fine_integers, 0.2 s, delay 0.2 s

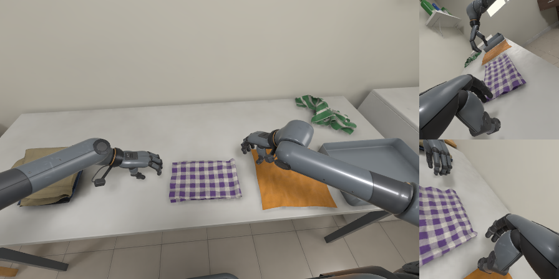R 518 -220 926, 0 0 -100, 88 47 0, 46, tips 16 15 124, 26 78 125, 6 79 125, -15 78 121. L 521 176 867, 5 -16 -99, -21 96 -17, 46, tips 17 -15 124, 26 -78 125, 6 -79 125, -15 -79 121. Base. Head -7 49. Camera 128 -9 1487, 66 -8 -75, -12 -99 0
51835,-22033,92605,16151,26919,66,4645,1637,1525,12382,2635,7779,12495,560,7860,12480,-1538,7812,12099,52065,17574,86738,-3390,30850,-2567,4625,1676,-1547,12350,2635,-7775,12488,560,-7869,12472,-1542,-7853,12080,0,0,0,-1191,8492

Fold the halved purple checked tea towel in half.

51343,-21981,92539,15549,27274,67,4627,1641,1612,12382,2608,7801,12496,560,7840,12476,-1498,7770,12100,52156,16805,87109,-3196,30923,-2343,4649,1688,-1599,12351,2590,-7799,12489,560,-7794,12467,-1491,-7791,12079,-1,0,-4,-1193,8492
